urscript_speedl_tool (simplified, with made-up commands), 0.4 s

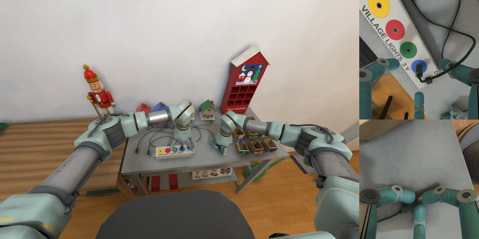R 234 637 413, 0 100 0, -80 0 -60, 12, tips 0 -15 132, 12 7 131, -11 7 133. L 13 566 392, -1 100 0, -11 0 99, 72, tips 0 44 147, 38 -22 147, -38 -22 147. Base. Camera 639, 0 69 72, 100 0 0

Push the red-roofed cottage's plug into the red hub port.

right: speedl(in_tool([0.001, -0.002, 0.002, 0.00, 0.00, 0.00]), a=5)
right: rq_move(255)
right: set_thumb([0.000, 0.000, 0.000])
right: set_index([0.000, -0.001, 0.003])
right: set_middle([0.000, 0.000, 0.000])
left: speedl(in_tool([0.000, 0.000, 0.000, 0.00, 0.00, 0.00]), a=5)
left: rq_move(125)
left: set_thumb([0.000, 0.000, 0.000])
left: set_index([0.000, 0.000, 0.000])
left: set_middle([0.000, 0.000, 0.000])
set_base([0.000, 0.000, 0.000])
